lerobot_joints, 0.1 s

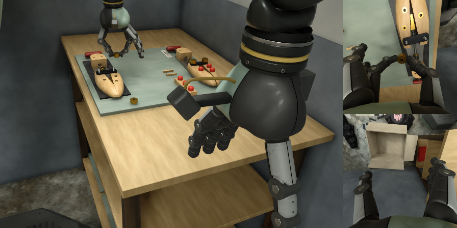R joints 6 120 -20 106 -68 25 14, 375 -571 220, 0 0 -100, 0 100 0, 126, tips 0 -75 145, 23 74 147, 0 74 147, -23 74 147. L joints 104 37 -112 127 -73 -2 159, 428 163 106, 5 0 -100, -94 33 -5, 16, tips 0 22 145, 23 -77 145, 0 -11 146, -23 -79 144. Torso joints 746. Base. Camera 181 -767 467, 38 76 -53, 91 -41 6
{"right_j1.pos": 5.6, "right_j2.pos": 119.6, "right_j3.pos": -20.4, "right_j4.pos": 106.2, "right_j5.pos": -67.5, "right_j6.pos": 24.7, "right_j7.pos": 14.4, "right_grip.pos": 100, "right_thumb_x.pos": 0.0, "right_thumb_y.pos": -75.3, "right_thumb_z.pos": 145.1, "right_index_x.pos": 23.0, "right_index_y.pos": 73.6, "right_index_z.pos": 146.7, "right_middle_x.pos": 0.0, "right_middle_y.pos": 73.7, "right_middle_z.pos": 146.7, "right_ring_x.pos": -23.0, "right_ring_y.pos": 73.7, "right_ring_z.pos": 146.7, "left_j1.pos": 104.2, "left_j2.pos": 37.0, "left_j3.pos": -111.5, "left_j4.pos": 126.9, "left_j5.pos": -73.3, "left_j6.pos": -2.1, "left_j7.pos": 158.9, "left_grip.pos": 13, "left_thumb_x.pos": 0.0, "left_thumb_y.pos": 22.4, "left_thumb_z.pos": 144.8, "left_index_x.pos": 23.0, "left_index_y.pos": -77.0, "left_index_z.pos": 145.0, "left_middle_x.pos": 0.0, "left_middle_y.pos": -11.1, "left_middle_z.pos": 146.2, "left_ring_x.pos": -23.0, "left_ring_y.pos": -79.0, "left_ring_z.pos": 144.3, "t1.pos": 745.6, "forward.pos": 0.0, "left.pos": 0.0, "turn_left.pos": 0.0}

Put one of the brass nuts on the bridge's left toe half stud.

{"right_j1.pos": 5.6, "right_j2.pos": 119.6, "right_j3.pos": -20.4, "right_j4.pos": 106.3, "right_j5.pos": -67.5, "right_j6.pos": 24.6, "right_j7.pos": 14.5, "right_grip.pos": 100, "right_thumb_x.pos": 0.0, "right_thumb_y.pos": -75.3, "right_thumb_z.pos": 145.1, "right_index_x.pos": 23.0, "right_index_y.pos": 73.6, "right_index_z.pos": 146.8, "right_middle_x.pos": 0.0, "right_middle_y.pos": 73.6, "right_middle_z.pos": 146.8, "right_ring_x.pos": -23.0, "right_ring_y.pos": 73.6, "right_ring_z.pos": 146.8, "left_j1.pos": 103.2, "left_j2.pos": 34.7, "left_j3.pos": -111.3, "left_j4.pos": 129.4, "left_j5.pos": -73.0, "left_j6.pos": -3.7, "left_j7.pos": 161.0, "left_grip.pos": 1, "left_thumb_x.pos": 0.0, "left_thumb_y.pos": 8.3, "left_thumb_z.pos": 139.7, "left_index_x.pos": 23.0, "left_index_y.pos": -77.1, "left_index_z.pos": 144.9, "left_middle_x.pos": 0.0, "left_middle_y.pos": 7.8, "left_middle_z.pos": 137.3, "left_ring_x.pos": -23.0, "left_ring_y.pos": -78.6, "left_ring_z.pos": 144.4, "t1.pos": 746.7, "forward.pos": 0.1, "left.pos": 0.1, "turn_left.pos": 0.0}
